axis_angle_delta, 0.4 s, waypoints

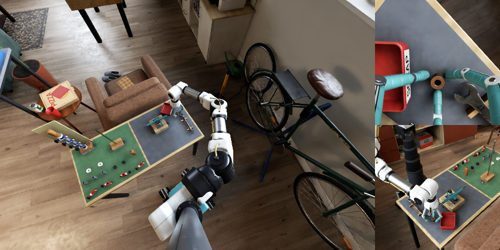R 601 -376 14, 0 0 -100, -99 -13 0, 33, tips 0 -23 200, 20 11 200, -20 12 199. Camera 37 -48 1166, 33 -26 -91, -63 -78 0

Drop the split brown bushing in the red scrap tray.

position: 0.0 0.0 0.1; rotation: -0.10 -0.08 -0.99 0.8; gripper: 1.7; thumb: 0.0 0.9 0.0; index: -0.9 -0.5 0.0; middle: 0.7 -0.4 0.0
